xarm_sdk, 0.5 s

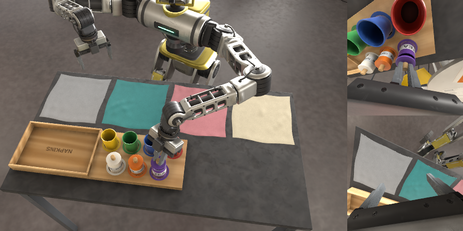R 341 -200 172, 0 0 -100, -87 50 0, 110. L 565 246 117, 37 -8 -93, 19 98 -1, 14. Base. Camera 902 507 1003, -49 -29 -82, -51 86 0
right.set_servo_cartesian([340.6, -200.0, 172.1, -179.8, 0.1, -119.8])
right.set_gripper_position(850)
left.set_servo_cartesian([565.3, 245.9, 117.2, -179.7, 22.1, 169.0])
left.set_gripper_position(109)
base.move(0.0, 0.0, 0.0)

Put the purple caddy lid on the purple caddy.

left.set_servo_cartesian([564.5, 246.5, 105.3, -179.7, 22.1, 169.0])
left.set_gripper_position(58)
base.move(-0.1, 0.0, 0.0)
